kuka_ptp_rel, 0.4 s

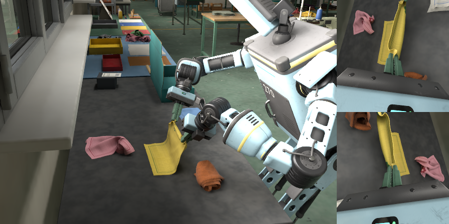R joints 94 33 -69 111 63 -64 -23, 529 -17 128, 35 56 -75, 91 -1 41, 3. L joints 73 48 -41 115 74 -72 -47, 528 168 126, 34 -55 -76, -91 0 -41, 2. Torso joints 398. Base. Camera 792 1245 710, -17 -90 -40, -98 18 2

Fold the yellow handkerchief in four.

R: PTP_REL {A1 -4.01, A2 0.50, A3 -3.29, A4 6.51, A5 -9.44, A6 -2.20, A7 7.30}
R: GRIP(4.4)
L: PTP_REL {A1 -6.13, A2 3.21, A3 -1.93, A4 7.57, A5 -7.32, A6 2.17, A7 5.14}
L: GRIP(2.6)
